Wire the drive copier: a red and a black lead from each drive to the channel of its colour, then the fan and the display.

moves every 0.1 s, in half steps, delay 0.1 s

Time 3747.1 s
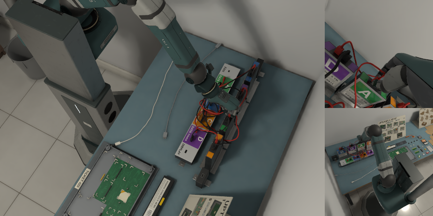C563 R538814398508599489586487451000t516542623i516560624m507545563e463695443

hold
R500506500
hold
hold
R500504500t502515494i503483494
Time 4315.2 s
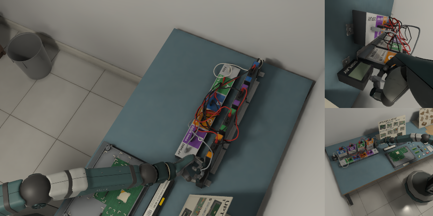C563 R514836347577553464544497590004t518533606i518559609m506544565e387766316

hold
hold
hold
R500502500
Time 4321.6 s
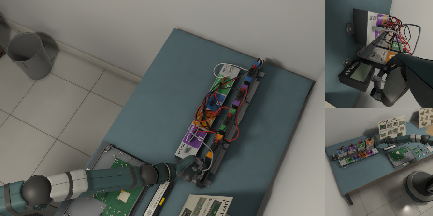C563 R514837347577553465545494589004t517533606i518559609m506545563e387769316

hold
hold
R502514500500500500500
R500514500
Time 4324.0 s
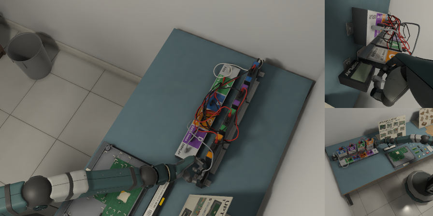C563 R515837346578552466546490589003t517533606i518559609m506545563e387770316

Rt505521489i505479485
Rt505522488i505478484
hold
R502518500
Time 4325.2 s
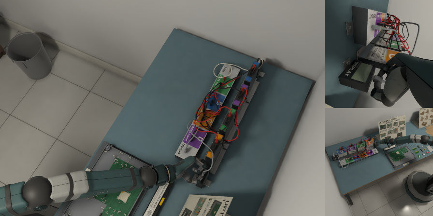C563 R515838346579552466546488588003t517533606i518559609m506545563e387770316

hold
hold
hold
Rt507523488i506477483
hold
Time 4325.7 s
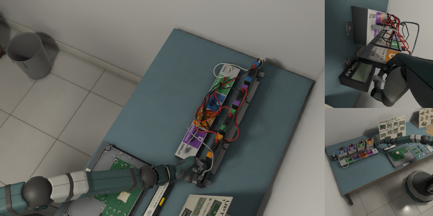C563 R515838346578552466546488588003t517533606i518559609m506545563e387771316

hold
R498524500
hold
Rt504523486
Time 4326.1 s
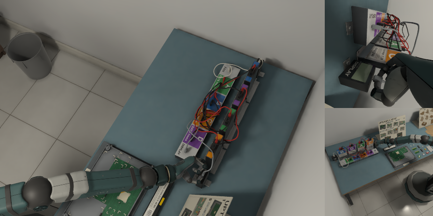C563 R515838346578552466546488588003t517533606i518559609m506545563e387771316

R498526502
hold
R498524502
R498524502
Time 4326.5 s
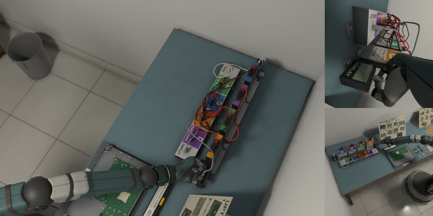C563 R515838346578552466546488588002t515535605i518559609m506545563e387771316

hold
hold
R498524502
hold
Rt506523486i506475482
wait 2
R498526502
hold
R496526502
hold
R496522502
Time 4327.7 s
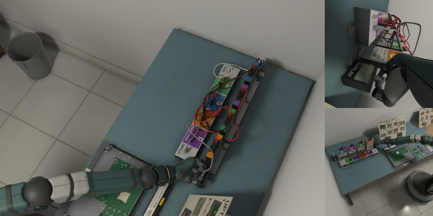C563 R515839346578552466546488588002t514535605i518559609m506545563e387771316

hold
R496524502500500502500
hold
hold
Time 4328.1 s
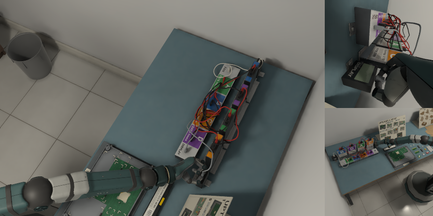C563 R514839346578552466546487588002t515535605i518559609m506545563e387771316

hold
R498518502t505519489i505478485m500500499
R498514502t505516491i504481487
R498508502t505514492i504483489
R498504502t504513493i503484490
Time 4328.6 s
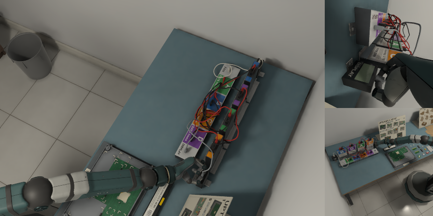C563 R514839346578552466546488588002t515535605i518559609m506545562e387771316

R498504502496498502500t504512494i503486491
R498502502494498504500t503511495i503486492
R498500502492498504500i502487492
R498498502492498504500t502510495
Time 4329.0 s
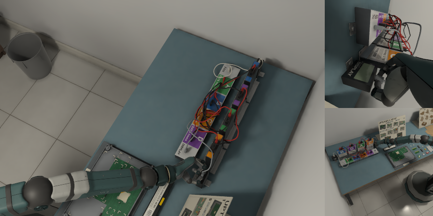C563 R515839346578553465546491589003t517534606i518559609m506545562e387770316

R498498500494498504500i502488493
R496500502
hold
hold
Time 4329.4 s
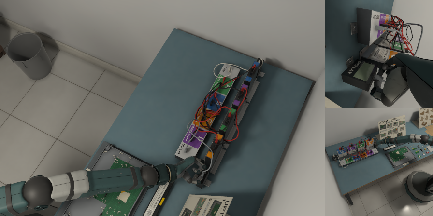C563 R514839346577553464545495589003t518534606i518559609m506545562e387769316

R498496500498500500500
hold
R498496500500500500500
Rt500507496i502491495
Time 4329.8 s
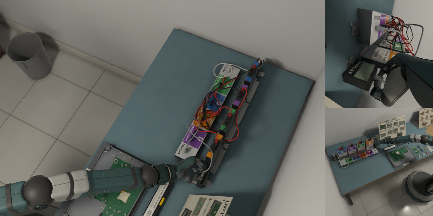C563 R514839346577553464544496589003t518534606i518559609m506545562e387769316

R498498500t500502499i501497499
R498500500t500499500i500501500
Rt500496501i499503500
Rt500495501i499504499
Rt500494501i499505498m500499505
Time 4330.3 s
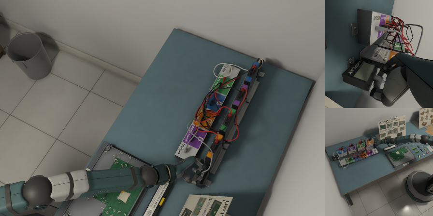C563 R514839346577553464544496589007t518531607i518562610m506545562e387769316

Rt500498500m500498507
Rt500501499i500501499m500499509
Rt500502499
Rm500500505
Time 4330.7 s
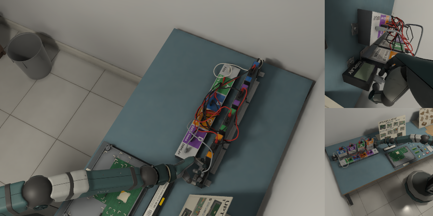C563 R514839346577553464545496589010t518529607i517566608m506543570e387769316

Rm500500503
R500498502
R492486506
R480472510500498500500
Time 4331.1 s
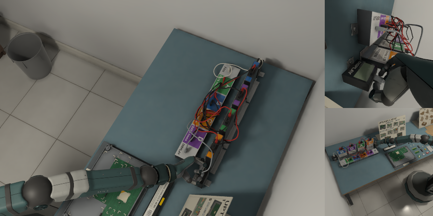C563 R514838346577553465544496590009t518530606i517565608m506543574e387767316

R468454516502498500500
R460444519502496502500t499493500i499506500
R448432521502496502500t498485502i498514501
R438424523502496502500
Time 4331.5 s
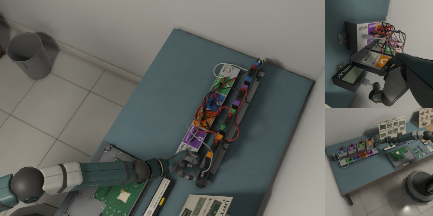C563 R505826351578554467542495591018t517524607i517570608m506543574e384747318

R430426529504496508500
R425436533508498518500
R429454537510502528500
R437468539509504534500
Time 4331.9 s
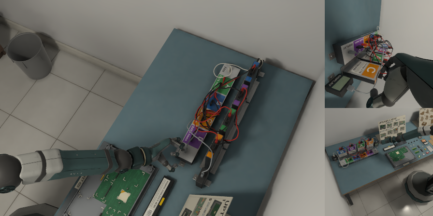C563 R490813357572563471541495591031t516515608i516579609m506543574e376726320

R441474539509506536500
R441476537509508538500
R439474535507510538500
R435472533505510538500
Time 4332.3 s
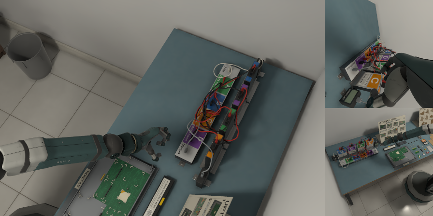C563 R476808365551582472547501588031t516515608i516579609m506543574e370717322

R432470529505512538500
R426468527503514536500
R422464523501514536500
R426462519499514534500
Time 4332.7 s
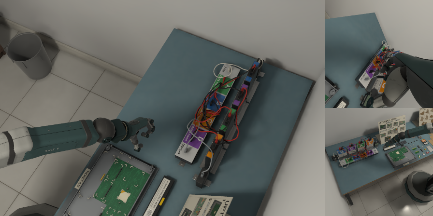C563 R459802371525592471553512584031t516515608i516579609m506543574e363710323

R454476511500510522500
R484492506
hold
hold
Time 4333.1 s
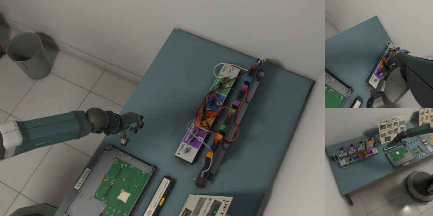C563 R453799372515594470556517581031t516515608i516579609m506543574e361708323

hold
hold
hold
hold
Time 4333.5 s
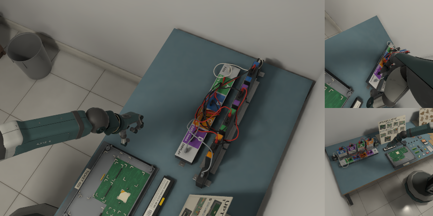C563 R453799372515594470556517581031t516515608i516579609m506543574e361708323

hold
hold
hold
hold
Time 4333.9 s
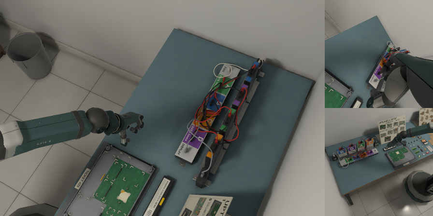C563 R453799372515594470556517581031t516515608i516579609m506543574e361708323

done
